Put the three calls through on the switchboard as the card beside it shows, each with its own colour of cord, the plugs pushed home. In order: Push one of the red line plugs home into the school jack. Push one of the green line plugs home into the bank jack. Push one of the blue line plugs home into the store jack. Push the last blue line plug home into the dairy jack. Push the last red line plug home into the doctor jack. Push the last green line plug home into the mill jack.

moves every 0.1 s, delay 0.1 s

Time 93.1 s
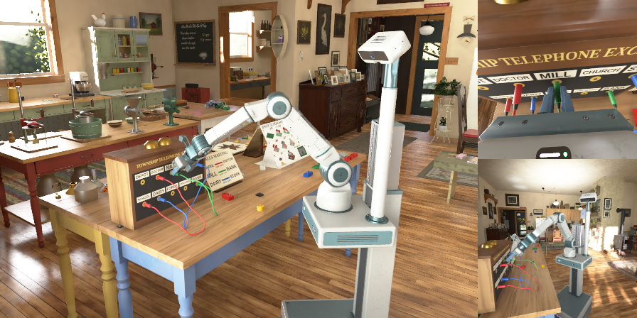C515 R429630671441567544560500580012e542550643

R494500511e496504503
Re496503501
hold
R494500511
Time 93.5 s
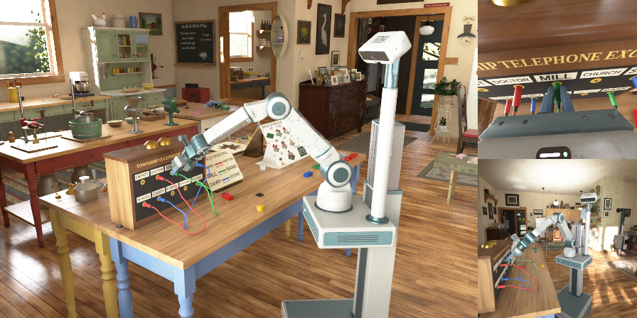C515 R428630671441568544560500580012e541550644

hold
hold
R496500508501501501500
R499500505
R501500502
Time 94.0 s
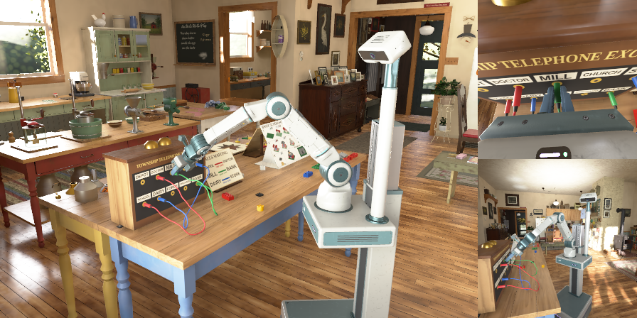C515 R428630671441568544560500580012e541550644

R502500500
R502500500
R502500500
hold
